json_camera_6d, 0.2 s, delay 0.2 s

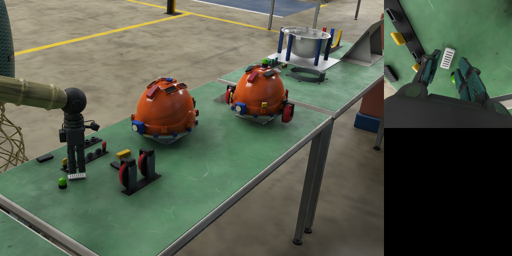R -392 122 1582, -5 90 43, 31 43 -85, 43. Base. Camera 875, 5 -90 -43
{"arm": {"position": [-0.392, 0.122, 1.582], "rotation": [0.950, -0.087, 0.299, 0.307, 0.426, -0.851], "gripper": 0.043}, "base": [0.000, 0.000, 0.000]}

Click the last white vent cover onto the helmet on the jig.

{"arm": {"position": [-0.393, 0.125, 1.585], "rotation": [0.953, -0.082, 0.291, 0.297, 0.428, -0.853], "gripper": 0.043}, "base": [0.000, 0.000, 0.000]}
